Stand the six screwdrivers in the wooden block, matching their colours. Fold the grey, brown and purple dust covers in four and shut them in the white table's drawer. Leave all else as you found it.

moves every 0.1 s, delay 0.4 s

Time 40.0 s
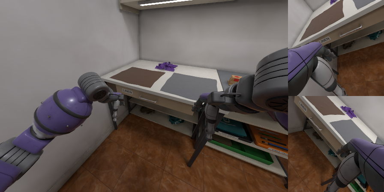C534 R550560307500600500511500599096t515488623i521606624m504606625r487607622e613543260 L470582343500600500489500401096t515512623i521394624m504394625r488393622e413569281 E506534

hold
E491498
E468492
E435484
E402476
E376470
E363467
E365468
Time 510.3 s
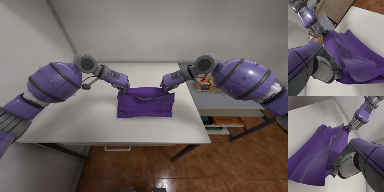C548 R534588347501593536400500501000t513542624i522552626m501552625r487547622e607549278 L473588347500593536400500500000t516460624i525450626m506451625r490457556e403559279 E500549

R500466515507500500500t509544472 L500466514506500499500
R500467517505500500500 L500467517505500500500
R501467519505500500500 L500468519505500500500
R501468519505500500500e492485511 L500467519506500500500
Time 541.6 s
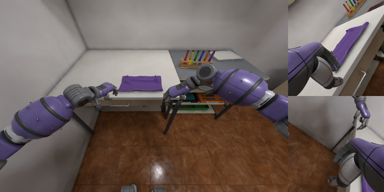C549 R542607334500600500400500500040t515519624i521575625m504574625r488575622e606555275 L455607347501596529452526416023t514472624i524434625m506434625r490460566e395571255 E500549

L503506494502507499500
L507507493504510497500
L510508495505511495500
L512508497506509493500
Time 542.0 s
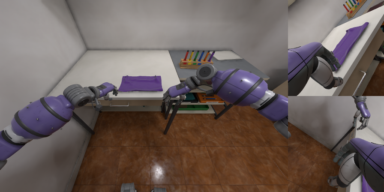C548 R542607334500600500400500500040t515519624i521575625m504574625r488575622e606555276 L455607347501595530452527416023t514472624i524434625m506434625r490460566e394570255 E500549

L512507499508508492500
L511506502510506492500
L509506504510503492500
L507506505511500491500
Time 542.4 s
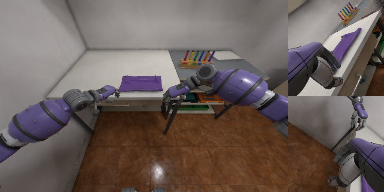C548 R542607334500600500400500500040t515519624i521575625m504574625r488575622e606555276 L459610345511593535442534426023t514472624i524434625m506434625r490460566e393570252 E500549

L503507506511497491500
L500509507510495492500
L498510508509493493500
L495512507507490494500
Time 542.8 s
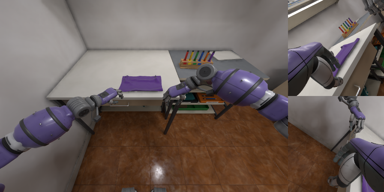C548 R542607334500600500400500500040t515519624i521575625m504574625r488575622e606555276 L464612347524585547442552437023t514472624i524434625m506434625r490460566e395573250 E500549

L493515506506489495500
L492517505505488496500
L491518504504487496500
L490520502503486496500
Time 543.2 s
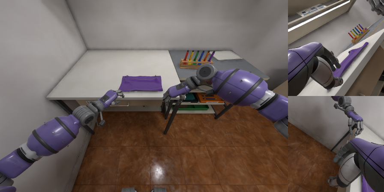C548 R542607334500600500400500500040t515519624i521575625m504574625r488575622e606555276 L464616350529574561455567441023t514472624i524434625m506434625r490460566e404585243 E500549

L490521501502486497500
L491522500500486498500
L492522499499486498500
L495524497498486498500
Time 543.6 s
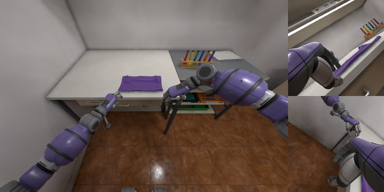C548 R542607334500600500400500500040t515519624i521575625m504574625r488575622e606555276 L460623353522568570471573439023t514472624i524434625m506434625r490460566e418597235 E500549

L497525497497486498500
L499522499497489498500
L500519502498491498500
L500513505499495499500
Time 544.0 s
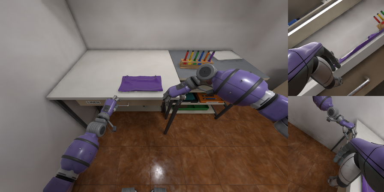C548 R542607334500600500400500500040t515519624i521575625m504574625r488575622e606555276 L455633353510567574487574434023t514472624i524434625m506434625r490460566e437604230 E500549

L500509506
L500504505
hold
hold
